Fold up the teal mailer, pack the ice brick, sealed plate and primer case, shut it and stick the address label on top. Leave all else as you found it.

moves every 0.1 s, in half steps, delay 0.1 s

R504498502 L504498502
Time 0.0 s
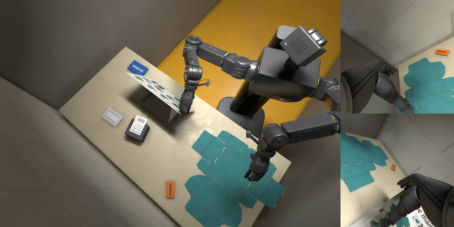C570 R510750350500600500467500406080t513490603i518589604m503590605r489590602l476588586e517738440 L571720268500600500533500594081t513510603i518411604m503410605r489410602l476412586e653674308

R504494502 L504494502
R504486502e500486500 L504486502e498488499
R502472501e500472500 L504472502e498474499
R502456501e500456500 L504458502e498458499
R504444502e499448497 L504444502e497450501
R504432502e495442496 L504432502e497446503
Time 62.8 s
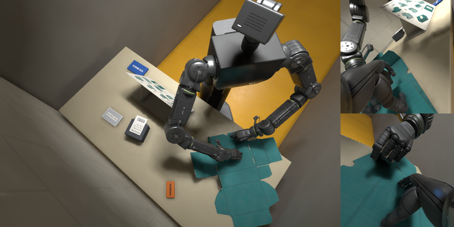C570 R575812294503600499599497512080t513490603i518589604m504591605r490590602l477588586e490732309 L584806321478597496595523520030t513490591i513432591m505463562r492466556l482467550e668746370

L581414502502500493500
L593440481502500493500
L597470453502500493500
L597496430504502492500
L594512415504502492500
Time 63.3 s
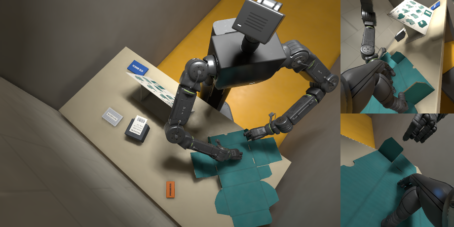C570 R575812294503600499599497512080t513489602i518589604m503590605r490590602l477588586e490732309 L602792318483598496596517520029t513489591i513432591m505463562r492466556l482467550e681733372

Rm497506501 L589522406502500493500
L576526398502500493500
Rm497505501 L563532391501500492500
L550536383501500492500
L543538381501500492500
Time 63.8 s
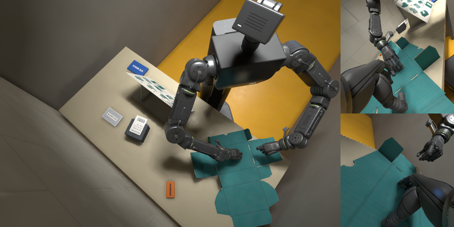C570 R575812294503600499599497512080t513489602i518589604m503590605r490590602l477588586e490732309 L618796297488599499597512520029t513489591i513432591m505463562r492466556l482467550e679732363

L540540380501498492500
L539542381500498490500
L535552399500498490500
L523566428500500490500
L513568458
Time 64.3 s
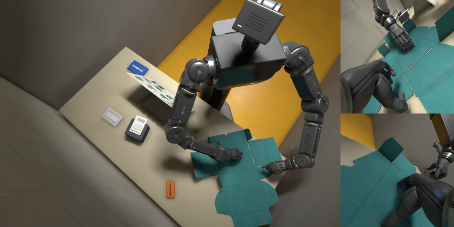C570 R575812294503600499599497512080t513489602i518589604m504590605r490590602l477588586e490732309 L626805274493600500598507520029t513489591i513432591m505463562r492466556l482467550e665736344

L506560481
L501542492499500496500
L498528497
L494516499
Rm497504500 L492508499
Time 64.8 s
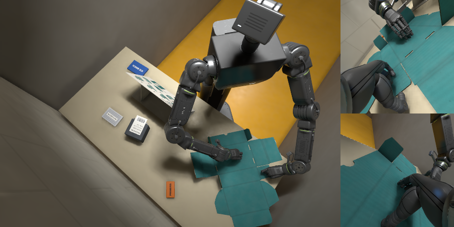C570 R575812294503600499599497512080t513489602i518589604m504590605r490590602l477588586e490732309 L627815270496600500598504520029t513489591i513432591m505463562r492466556l482467550e655738336

L490504497
L489504496
Rm496504501 L490500497
L493494498
L494488499i500498501
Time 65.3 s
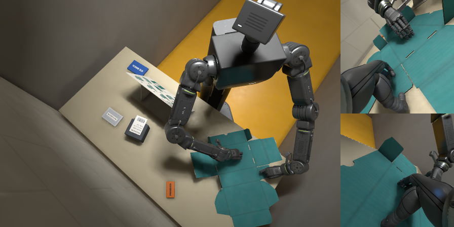C570 R575812294503600499599497512080t513489602i518589604m503590604r490590602l477588586e491732309 L625815270496600500598504520030t513490591i513433591m505463562r492466556l482467550e654739336

Rt500505501 L494482499i500499500
L493476498i500501500e521490504
L490470497t499497499i500501500e522488503
L485464496t499497498
Rm497504502 L479458496t499496498
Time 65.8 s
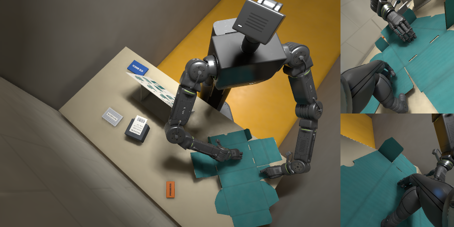C570 R575812294503600499599497512080t513489602i518589604m503590604r490590602l477588586e490732309 L624811269497600500598503520031t513491592i513433591m505463562r492466556l482467550e657737337

L470452493
L457450489
L445454486t500496498
L435464486
Rm497505501 L427478482t499496498
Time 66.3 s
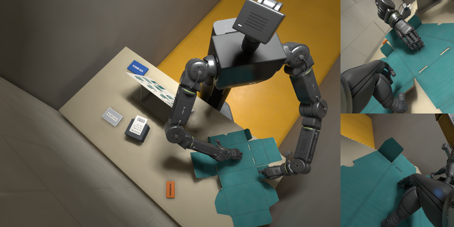C570 R575812294504600499599497512080t512489602i518589604m503590605r490590602l477588586e490732309 L617800268497600500598503520029t513489590i513433592m505463562r492466556l482467550e661735337

L421492481
L421508481
L428520484t499501500
L441532484499500508500t500503500
L457540489496500518500t500504501
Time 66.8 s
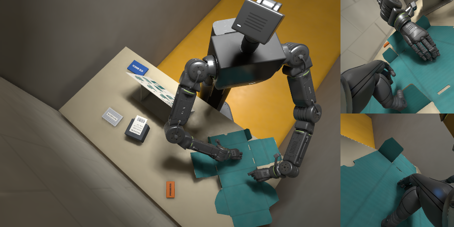C570 R575812294503600499599497512080t512490602i518589604m503590605r490590602l477588586e490732309 L601799265497600500598503520024t513485589i513433592m505463562r492466556l482467550e653736332

L471546492493500528500t500505501
Rm497504501 L484548495492500533500
L489548496494500529500t500503500
R501526502m497503501 L493546498
L496534498
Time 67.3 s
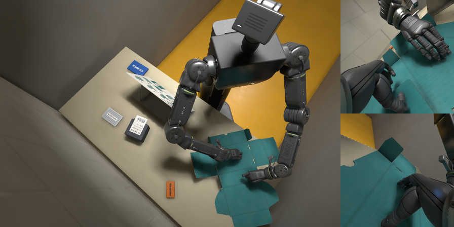C570 R575812294503600499599497512080t513490602i518589604m503590605r490590602l477588586e490732309 L594808263478597496596522519029t513489590i513433592m505463562r492466556l482467550e643741332

L500520500
L502510499498498501500
L503504500
Lt501500500
hold
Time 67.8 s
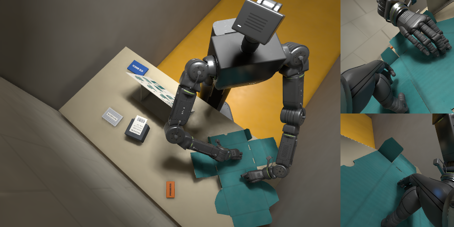C570 R575812294503600499599497512080t513490602i518589604m503590605r490590602l477588586e490732309 L594811263476597495595524520029t512490591i513433592m505463562r492466556l482467550e639741331

hold
L521462502500500497500
Rm497502501 L539424506501500494500e583482521
L561398512502500493500
L576400521504500492500t500499500
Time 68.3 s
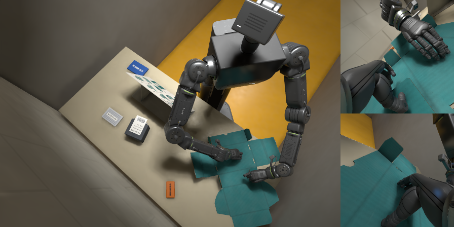C570 R575812294503600499599497512080t513490602i518589604m503590605r490590602l477588586e490732309 L597803263479598495595522520029t513490591i513433592m505463562r492466556l482467550e645741333

L589424536504502492500
L598450551504502492500
L603480568504500492500
Rm497502501 L605500577504500492500
L602514584502500493500
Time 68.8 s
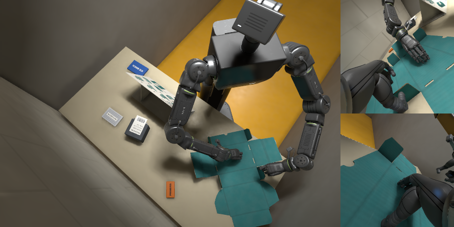C570 R575812294503600499599497512080t513489602i518589604m503590605r490590602l477588586e490732309 L614791272484599497597516520028t513489591i513433592m505463562r492466556l482467550e666735343

L599522586502502493500
L590536590504500492500e557478577
L579548593504500492500e547478573
L571560595504500492500
L561566589504500492500
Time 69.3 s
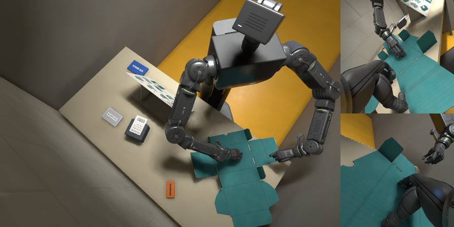C570 R575812294503600499599497512080t513489602i518589604m503590605r490590602l477588586e490732309 L634796290491600498597510520028t513489591i513433592m505463562r492466556l482467550e679731360

L546576565503500490500
L527582540
Rm497502501 L512572516
L504554505
L499532498
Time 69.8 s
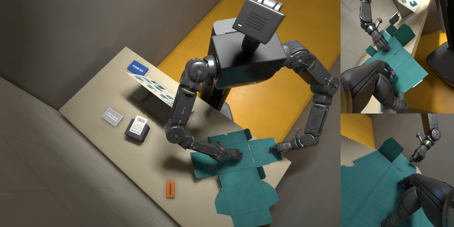C570 R575812294503600499599497512080t513489602i518589604m503590605r490590602l477588586e490732309 L643813303495600500598505521028t513489591i513433592m505463562r492466556l482467550e680732368

L496520498
L492510496
L490506497
L489504496
Rm498501502 L489502496i500497501
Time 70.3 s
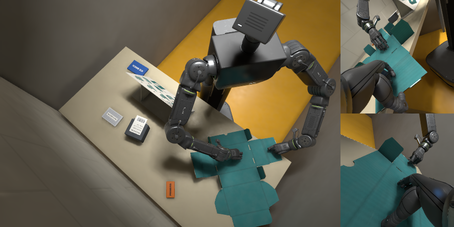C570 R575812294503600499599497512080t513489602i518589604m503590605r490590602l477588586e491732309 L641816303496600500598504521027t513489591i513435591m505463562r492466556l482467550e678735367

L492496496
L495490496t499500500i499496501
L495482496502500499500
L492476496t499498500i500503500
L489472496t500495500i501506499m500500498r500500498l500500498
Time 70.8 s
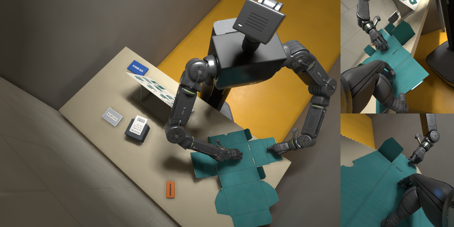C570 R575812294503600499599497512080t513489602i518589604m503589605r490590602l477588586e490732309 L640814303496600500598504521031t513491591i513431592m505463562r492466556l482467550e678734367

L486470495i501507498
L484468495t500497498i500498500m500500501r499500500l501500500
R498526501m498502502 L480466493t499496498r500500501l500500501
L474466492t499495497i499496501
L468464491
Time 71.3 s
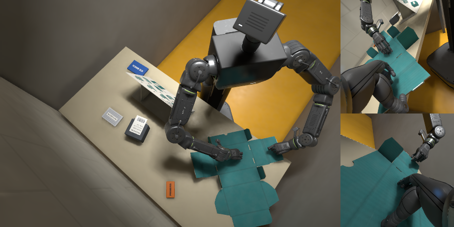C570 R575812294503600499599497512080t513489602i518589604m503589605r490590602l477588586e490732309 L638807302497600500598503521032t514492592i513433591m505463562r492466555l482467550e681731367

Rm497503502 L460464490t498494497
L452464489t498493497
L443468487e500498483
Rm498504501 L436474485t497493497
L435484483
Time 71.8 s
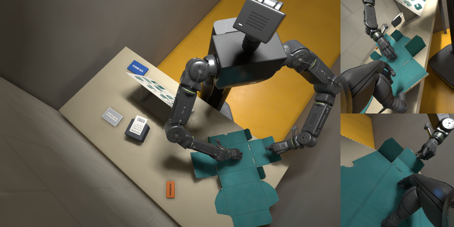C570 R575812295504600499599496512080t512489602i518589604m503589606r490590602l477588586e490732309 L631798301498600500598502521028t513489590i513433591m505463563r492466555l482467550e682729366

Rt502504501m499504501 L446492485499502506500
L494494495498502514500
R498528501m498504501 L546496508496500525500t501504501
L592510519492500536500t501505502
L604526522490498540500
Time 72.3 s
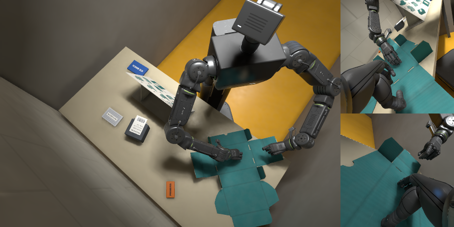C570 R575812294503600499599497512080t513490603i518589604m504590605r490590602l477588586e490732309 L627796300489599499597511520025t512485589i513433591m505463563r492466555l482467550e682730365

L578526514491498532500
L544516505t501501500
L514506499499500506500
Rm497504500
hold
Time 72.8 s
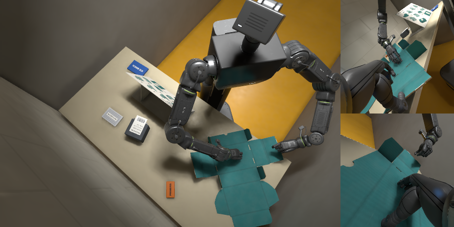C570 R575812294503600499599497512080t513490603i518589604m504590606r490590602l477588586e490732309 L639799302472596494594528520028t513489590i513433591m505463563r492466555l482467550e682731371

hold
hold
hold
L504504495
hold
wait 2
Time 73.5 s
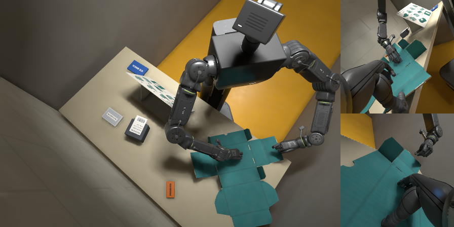C570 R575812294503600499599497512080t513490603i518589604m503590605r490590602l477588586e491732309 L639800302473596495594528520028t513489590i513433591m505463563r492466555l482467550e682731371

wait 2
Rm498504502 Li500499501
Lt500503505i500496506m500500506r500500503
Lt501509511i501488512m499492525r500502515l501502509
Lt500516512i502482511m498468539r498485538l500496528
Rm497504501 Lt498518508i504485506m498449534r496458544l497471540
Lt500512503i504493502m499461519r497448531l492448528
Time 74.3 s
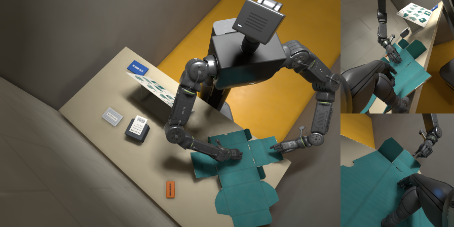C570 R575812294503600499599497512080t513490603i518589604m503590605r490590602l477588586e490732309 L639800302473596495594528520056t514501602i514416604m504448596r491464582l483468568e682731371

Lt500506500i503497500m500476503r500456510l494450509
Lt500502500m500490500r501481500l497470495
Rm497505501 Lr501490498l500489495
Lm500496500
Ll501498499
